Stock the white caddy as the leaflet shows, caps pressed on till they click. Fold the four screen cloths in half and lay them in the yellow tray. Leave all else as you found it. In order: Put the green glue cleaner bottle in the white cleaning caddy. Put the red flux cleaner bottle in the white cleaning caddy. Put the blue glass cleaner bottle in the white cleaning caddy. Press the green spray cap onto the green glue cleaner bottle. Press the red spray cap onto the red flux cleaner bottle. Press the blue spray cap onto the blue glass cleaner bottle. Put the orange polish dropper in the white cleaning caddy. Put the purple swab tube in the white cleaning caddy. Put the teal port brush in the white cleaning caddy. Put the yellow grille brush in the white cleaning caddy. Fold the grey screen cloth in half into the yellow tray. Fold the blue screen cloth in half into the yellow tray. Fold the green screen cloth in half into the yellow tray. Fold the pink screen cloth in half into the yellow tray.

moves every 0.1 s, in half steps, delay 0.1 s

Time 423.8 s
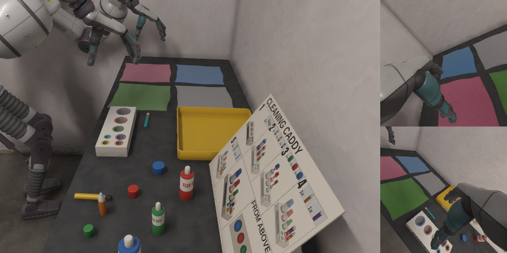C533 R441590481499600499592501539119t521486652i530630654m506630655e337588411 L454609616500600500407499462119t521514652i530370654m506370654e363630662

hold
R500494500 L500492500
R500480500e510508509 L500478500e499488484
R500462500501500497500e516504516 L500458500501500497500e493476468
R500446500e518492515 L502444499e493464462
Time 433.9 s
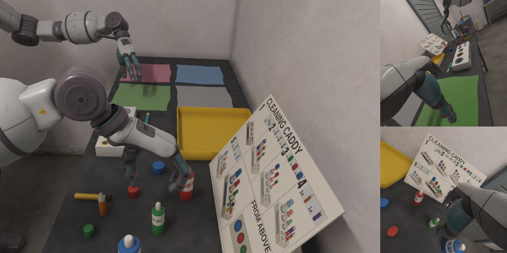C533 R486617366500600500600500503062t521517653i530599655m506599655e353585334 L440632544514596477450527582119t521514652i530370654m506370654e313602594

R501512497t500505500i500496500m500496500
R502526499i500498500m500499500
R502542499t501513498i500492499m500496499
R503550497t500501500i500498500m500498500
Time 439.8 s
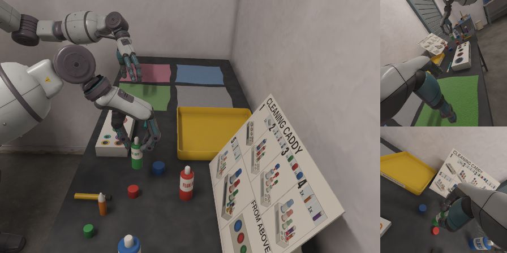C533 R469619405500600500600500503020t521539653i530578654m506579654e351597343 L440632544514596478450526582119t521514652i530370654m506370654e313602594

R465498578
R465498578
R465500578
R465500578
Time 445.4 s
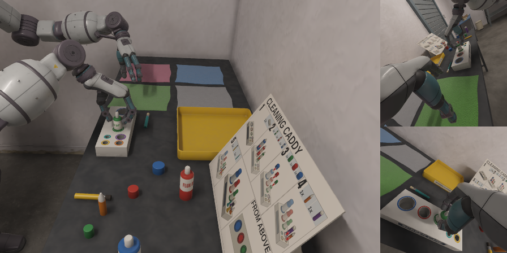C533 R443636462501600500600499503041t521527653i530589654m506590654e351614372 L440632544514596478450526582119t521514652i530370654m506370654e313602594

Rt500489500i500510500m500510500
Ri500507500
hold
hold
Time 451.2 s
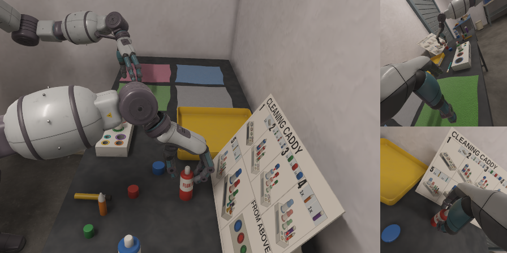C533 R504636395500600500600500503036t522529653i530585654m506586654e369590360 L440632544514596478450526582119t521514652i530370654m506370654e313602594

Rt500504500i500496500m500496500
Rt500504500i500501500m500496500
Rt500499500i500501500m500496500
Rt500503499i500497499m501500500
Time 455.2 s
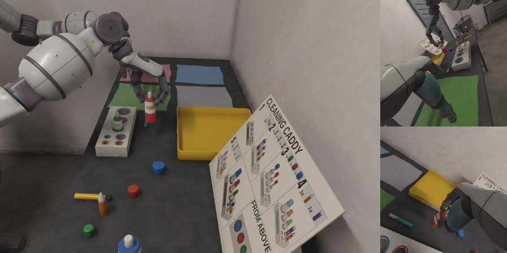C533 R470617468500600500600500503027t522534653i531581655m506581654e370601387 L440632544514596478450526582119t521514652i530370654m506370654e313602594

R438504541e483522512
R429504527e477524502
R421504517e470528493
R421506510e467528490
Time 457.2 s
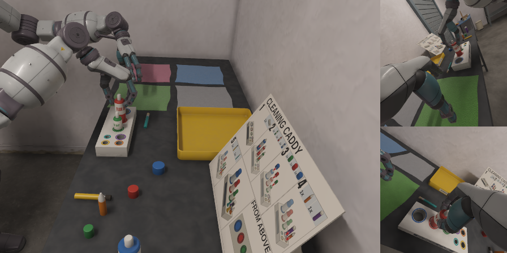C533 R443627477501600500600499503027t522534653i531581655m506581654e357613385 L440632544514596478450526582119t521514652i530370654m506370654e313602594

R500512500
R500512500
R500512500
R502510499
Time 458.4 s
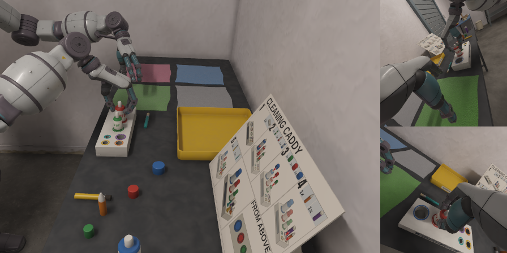C533 R443634477501600501600499503027t522533653i531581655m506581654e354615385 L440632544514596478450526582119t521514652i530370654m506370654e313602594

hold
hold
hold
hold
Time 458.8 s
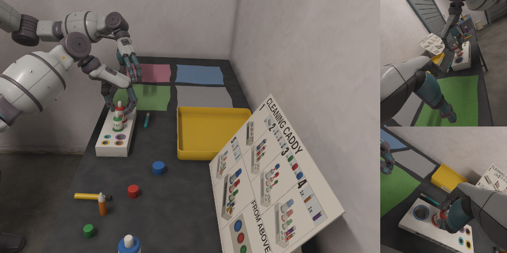C533 R443634477501600500600499503027t522533653i531581655m506581654e355615385 L440632544514596478450526582119t521514652i530370654m506370654e313602594

hold
Rt502514497i499490497m500496499
Rt501505499i499496499m500498500
Rt500499500i500501500m500501500
hold
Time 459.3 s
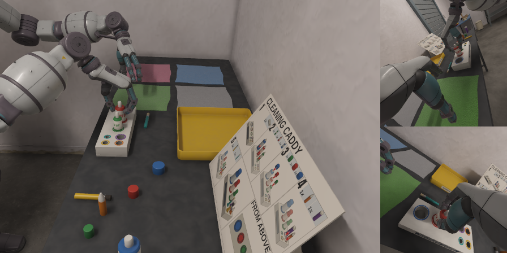C533 R443634477501600500600499503030t522532653i530582655m506582654e355615385 L440632544514596478450526582119t521514652i530370654m506370654e313602594

Ri500501500
Rt500499500i500501500m500501500
Rt500498500i500502500m500503500
Rt500494500i500508500m500507500
Rt500491500i500510500m500510500
Rt499490500i500511500m500511500
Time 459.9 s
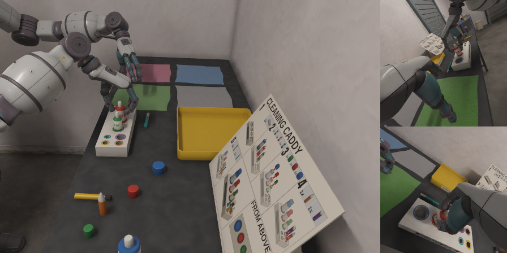C533 R443634477501600500600499503040t522528653i530588655m506587654e355615385 L440632544514596478450526582119t521514652i530370654m506370654e313602594

Rt499489500i499510500m500511500
Rt500490500i499510500m500510500
hold
Rt500497500
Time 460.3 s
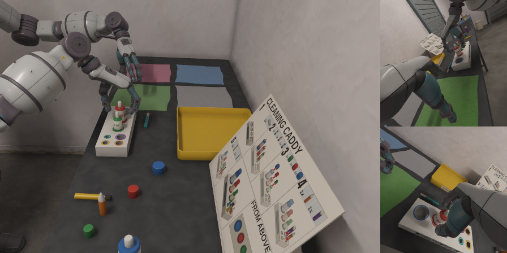C533 R443634477501600500600499503068t522514653i530602655m506602654e355615385 L440632544514596478450526582119t521514652i530370654m506370654e313602594

hold
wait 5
R500480500
R500458500
R500434500
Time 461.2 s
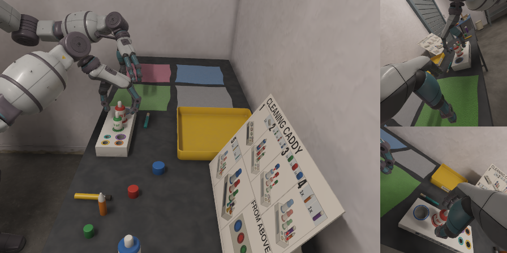C533 R443633477501600500600499503070t521513653i530603655m506603654e355614385 L440632544514596478450526582119t521514652i530370654m506370654e313602594

R499422498499500503500
R502422493 L500500500
R503430484
R507450464
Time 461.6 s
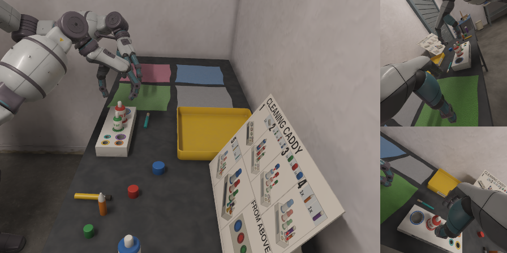C533 R444616476500600500600500503070t521513653i530603655m506603654e362609386 L440632544514596478450526582119t521514652i530370654m506370654e313602594

R511464447
R516484429
R519496419
R521500414e487490437
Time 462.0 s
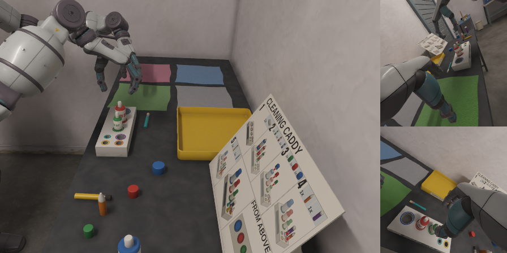C533 R446609466500600500600500503070t521513653i530603655m506603654e362608380 L440632544514596477450527582119t521514652i530370654m506370654e313602594

R521498414e486486435
R521498414
R519500415
R519502415
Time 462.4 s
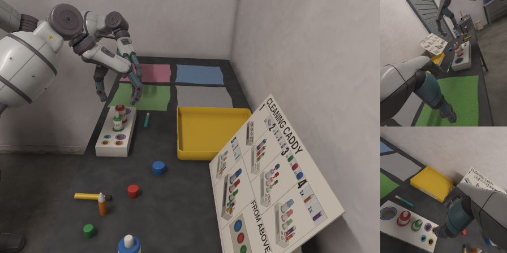C533 R450609447500600500600500503070t521513653i530603655m506603654e358605367 L440632544514596478450527582119t521514652i530370654m506370654e313602594

R519502413
R519500413
R519500415
R521500414
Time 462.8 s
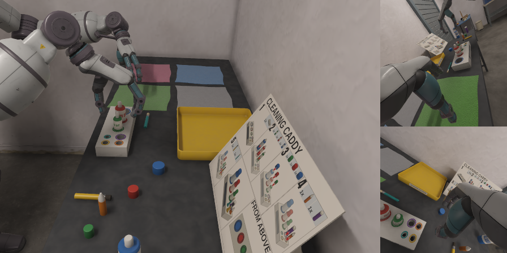C533 R454609429500600500600500503070t521513653i530603655m506603654e354603356 L440632544514596477450527582119t521514652i530370654m506370654e313602594

R521500414e482480447
R519500415
R519500415
R519500415
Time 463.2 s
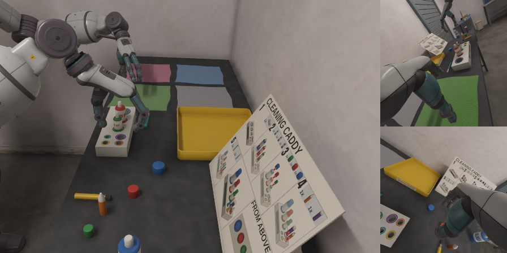C533 R459610409500600500600500503070t521513653i530603655m506603654e348599343 L440632544514596478450526582119t521514652i530370654m506370654e313602594

R521498414
R519500415
R519500415
R519500413
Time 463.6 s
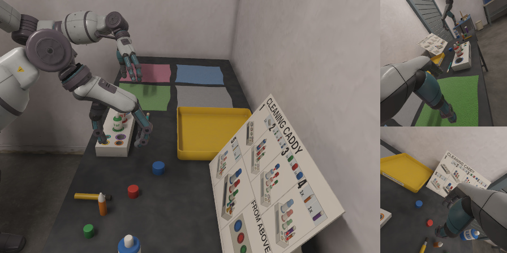C533 R463609391500600500600500503070t521513653i530603655m506603654e344595335 L440632544514596478450527582119t521514652i530370654m506370654e313602594

R519500415
R521500414
R519502415498500501500
R519500413
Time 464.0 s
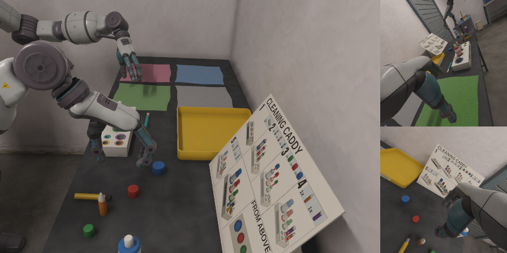C533 R468609372500600500600500503070t521513653i530603655m506603654e342591329 L440632544514596478450526582119t521514652i530370654m506370654e313602594

R519500415
R521500414
R519500415
R519504419
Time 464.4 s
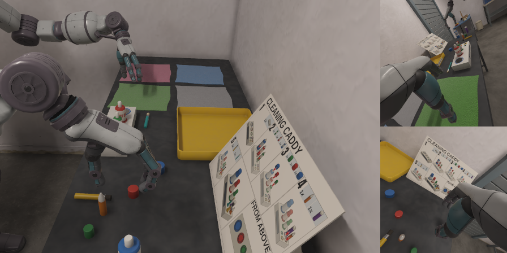C533 R472610354499600500600501503070t521513653i530603655m506603654e341586324 L440632544514596478450526582119t521514652i530370654m506370654e313602594

R518510424
R515524440
R510542456
R507564477
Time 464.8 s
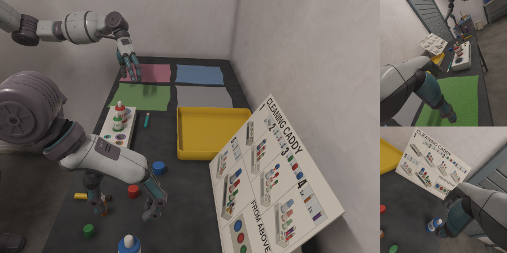C533 R475613339499600500600501503070t521513653i530603655m506603654e340585323 L440632544514596478450526582119t521514652i530370654m506370654e313602594

R503576490e487518506
R502574499
R500564500
R501550502
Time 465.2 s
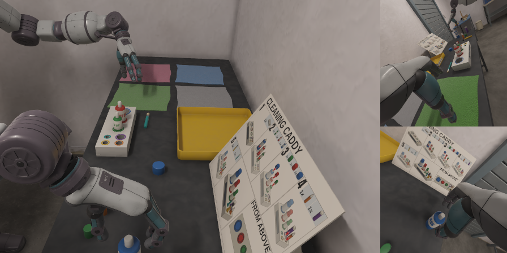C533 R476628337499600500600501503070t521513653i530603655m506603654e338589325 L440632544514596478450526582119t521514652i530370654m506370654e313602594

R500536500
R500518500
hold
hold
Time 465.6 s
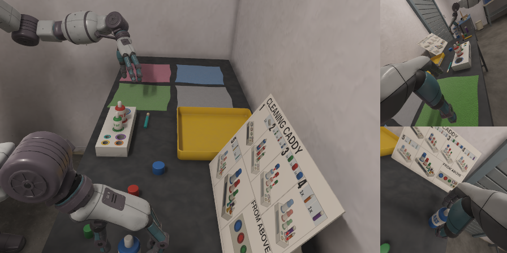C533 R476634337500600500600500503070t521513653i530603655m506603654e338590326 L440632544514596478450526582119t521514652i530370654m506370654e313602594

Rt500503500m500498500
Rt500506500i500496500m500495500
hold
Rt500504500i500496500m500495500
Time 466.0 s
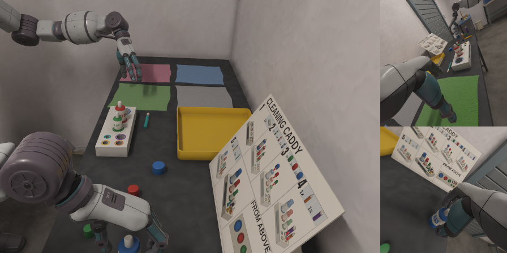C533 R476634337500600500600500503061t522518653i529600655m506599654e338590326 L440632544514596478450526582119t521514652i530370654m506370654e313602594

Rt500504500i500495500m500495500
Ri500495500m500495500
Rt500504500i500494500m500495500
Rt500504500i500494500m500495500
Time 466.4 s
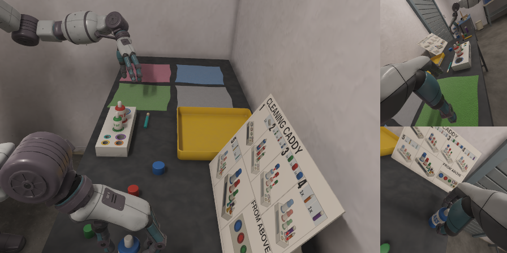C533 R476634337500600500600500503052t522522653i529594655m506593654e338590326 L440632544514596478450526582119t521514652i530370654m506370654e313602594

Rt500504500i500493500m500495500
Rt500504500i500493500m500495500
Rt500504500i500493500m500495500
Rt500504500i500493499m500495500
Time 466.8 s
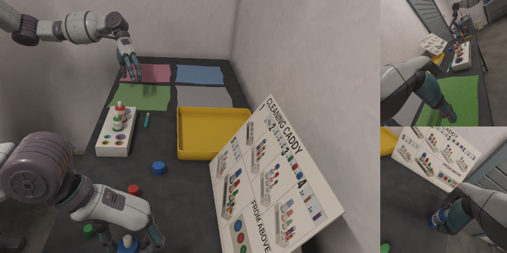C533 R476634337500600500600500503040t522526654i529586655m506586654e338590326 L440632544514596478450526582119t521514652i530370654m506370654e313602594

Rt499500500i500498499m500495500
Rm500499500
Rt500508499i500494499
Rt501516497i500490498m500498499
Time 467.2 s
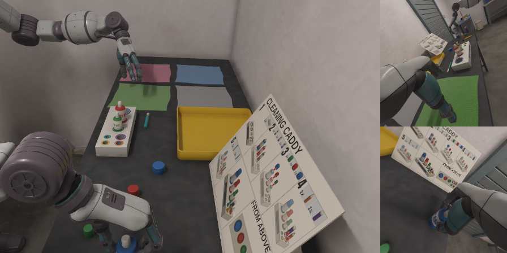C533 R476634337500600500600500503038t521526654i529585655m506584655e338590326 L440632544514596478450526582119t521514652i530370654m506370654e313602594

hold
Ri500489498m500496499
Rt502514497m500495498
hold
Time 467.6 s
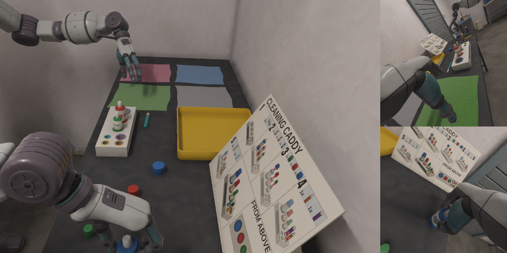C533 R476634337500600500600500503036t521528653i530584655m506584654e338590326 L440632544514596478450526582119t521514652i530370654m506370654e313602594

hold
Rt502515497i499488497
hold
hold
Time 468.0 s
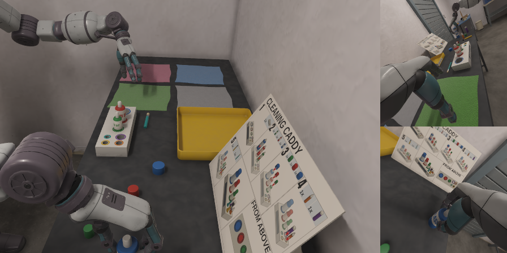C533 R476634337500600500600500503036t522528653i530584655m506584654e338590326 L440632544514596478450526582119t521514652i530370654m506370654e313602594

Rt501516497
Ri500487497
Rt502517497
hold
hold
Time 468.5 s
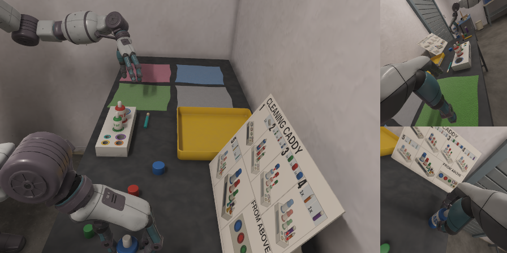C533 R476634337500600500600500503036t521528653i530584655m506584654e338590326 L440632544514596478450526582119t521514652i530370654m506370654e313602594

R499480503t502518496i499486496m500495498
R498458507
R500434513t502519496
R498428520502500499500m501495499
